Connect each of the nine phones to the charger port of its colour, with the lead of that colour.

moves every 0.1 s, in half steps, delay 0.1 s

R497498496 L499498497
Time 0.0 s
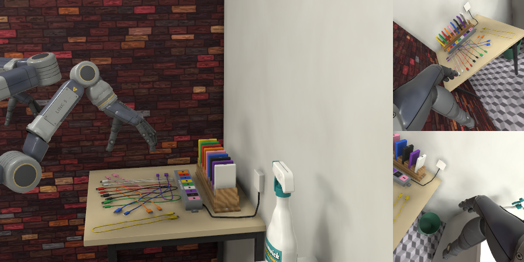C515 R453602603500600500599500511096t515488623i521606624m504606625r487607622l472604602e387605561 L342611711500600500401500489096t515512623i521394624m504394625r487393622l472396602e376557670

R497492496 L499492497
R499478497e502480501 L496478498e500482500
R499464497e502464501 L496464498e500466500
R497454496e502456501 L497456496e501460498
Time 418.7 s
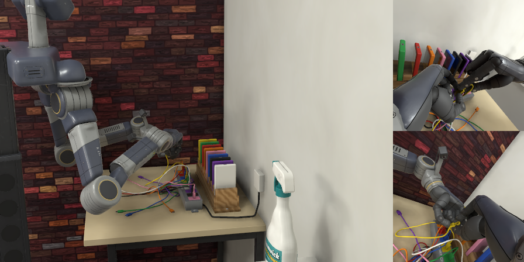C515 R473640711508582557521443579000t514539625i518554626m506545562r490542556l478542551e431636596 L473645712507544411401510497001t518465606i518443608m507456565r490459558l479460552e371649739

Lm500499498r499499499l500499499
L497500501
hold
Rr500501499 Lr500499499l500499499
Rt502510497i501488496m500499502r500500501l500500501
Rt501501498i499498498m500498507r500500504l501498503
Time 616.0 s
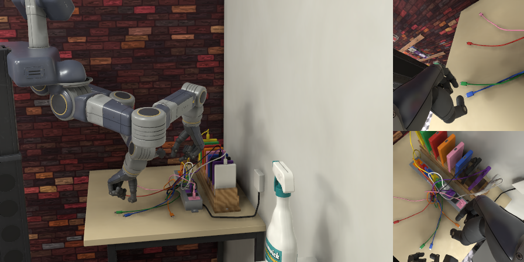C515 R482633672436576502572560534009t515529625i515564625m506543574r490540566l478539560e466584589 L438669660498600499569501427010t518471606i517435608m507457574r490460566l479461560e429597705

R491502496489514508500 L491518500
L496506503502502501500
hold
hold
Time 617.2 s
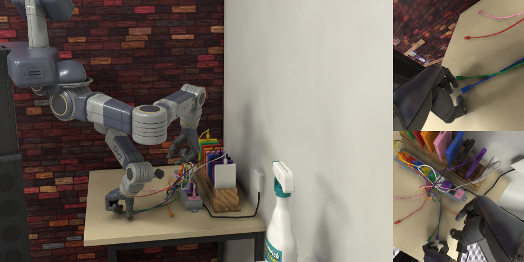C515 R480634670431572504571567520009t515529625i515564625m506543574r490540566l478539560e467583590 L436681658494600507567509426010t518471606i517435608m507457574r490460566l479461560e422604693

L507498508
L505498507
L503500508
L501504507
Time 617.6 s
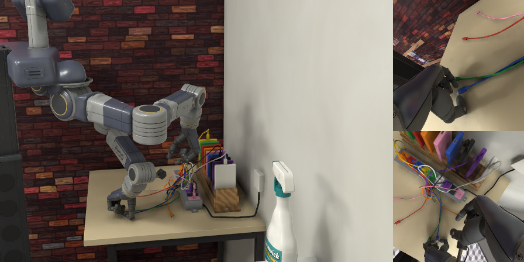C515 R480634670431572504571567520009t515529625i515564625m506543574r490540566l478539560e467583590 L437682660494600506567509426010t518471606i517435608m507457574r490460566l479461560e422604693

hold
Lt500501501
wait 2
Rt500495500i500505500 Lt500496501i501505500
hold
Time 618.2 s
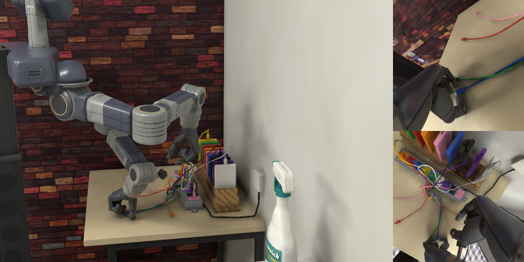C515 R480634670431572504571567520009t515529625i515564625m506543574r490540566l478539560e467583590 L438682660494600507567509426010t518471606i517435607m507457574r490460566l479461560e422604694

hold
Lt500498500i500505500
Lt500498500
Li500505500
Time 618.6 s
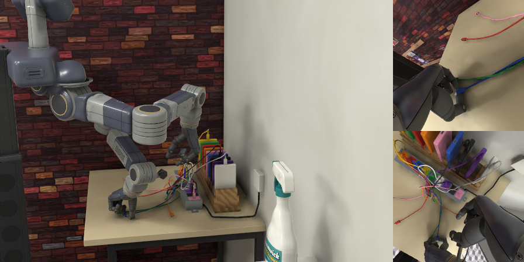C515 R480634670431572504571567520017t515525625i515569625m506543574r490540566l478539560e467583590 L438682660494600507567509426003t518467606i518440608m507457574r490460566l479461560e422604694

Lt500501500i500501500
Lt500499499i500502499m500500499r500500499l500500499
L499502502t501496497i501505497m500500497r500500497l500500498
Lt501493496i501507496l501500497
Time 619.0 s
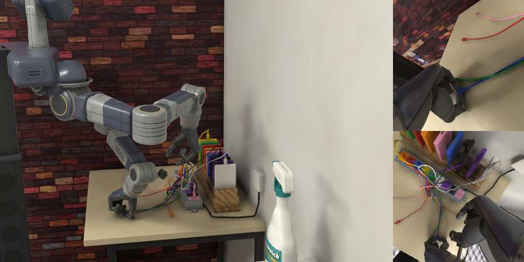C515 R480634670431572504571567520017t515524625i515569625m506543574r490540566l478539560e467583590 L438682660494600507567509426002t518467606i518442608m507457574r490460566l479461560e422604694

Li501506497m500500497r500500497
Lt500493497i501507497m500500497r500500497l501499497
L497498501m500500497r500500497
L497490501m500500497r500500497l500500498
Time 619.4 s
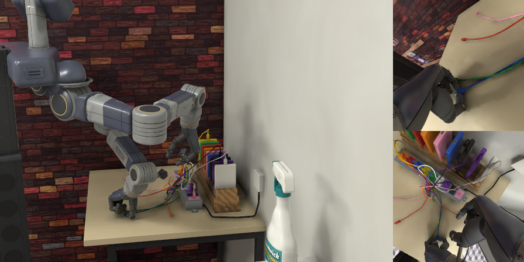C515 R480634670431572504571567520017t515524625i515569625m506543574r490540566l478539560e467583590 L438682660494600507567509426001t518466606i518443607m507457570r490460562l479461556e422604694

L497480501m500500497r500500497l500500498
L497472501m500500497l500500498
L498466504499500497500t501496498i501504498m500500497r500499497l500499498
L500460509498502495500t500497499m500499498r500499499
